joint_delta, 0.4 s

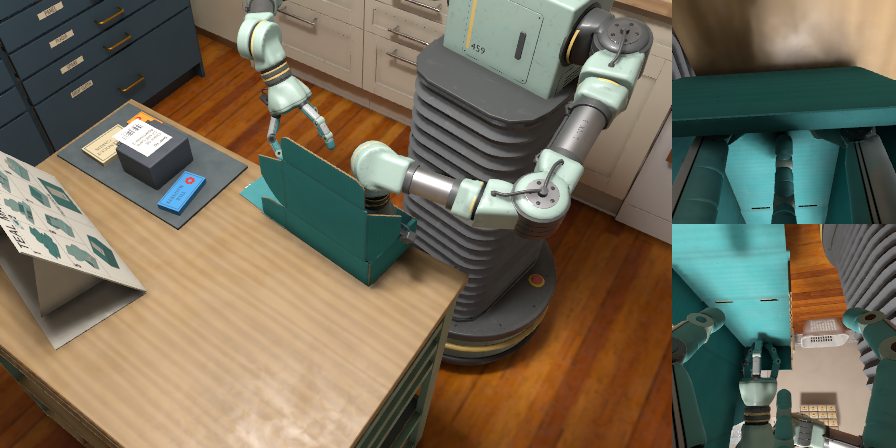R joints 76 58 -75 108 -95 82 50, 457 -191 117, -1 57 -82, -87 39 29, 119, tips 0 -68 147, 58 34 147, -58 34 147. L joints 75 17 -82 88 -142 112 64, 516 40 18, 1 0 -100, 86 52 1, 23, tips 0 21 147, 17 -9 147, -17 -10 147. Torso joints 315. Base. Camera 1103 550 1031, -44 -46 -77, -71 70 -1

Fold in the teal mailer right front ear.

R500499500497501501498501t500500500i500500500m500500500 L489500498492503495497498t500496499i502501501m500500499 B500500500
